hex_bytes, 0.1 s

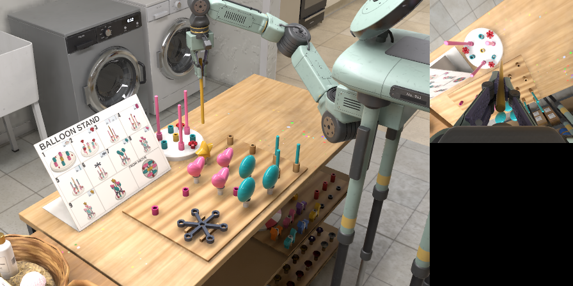R -53 750 1641, 1 100 -1, 93 -1 37, 8. Base. Camera 1068, 0 54 84, 100 1 0

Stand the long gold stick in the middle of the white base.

869715825800800800FFF800800800
